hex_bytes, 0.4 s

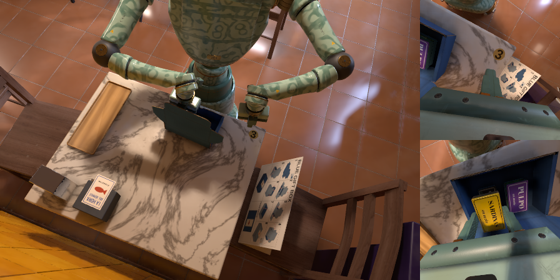R -19 999 547, 0 100 0, 92 0 -40, 53. L 246 980 498, 10 100 -1, 98 -10 -14, 0. Base. Camera 1857, 8 92 39, 100 -8 0

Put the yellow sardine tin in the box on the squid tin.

7FF7FA8F67F67FE8049B6800800800800800800FFF800800800
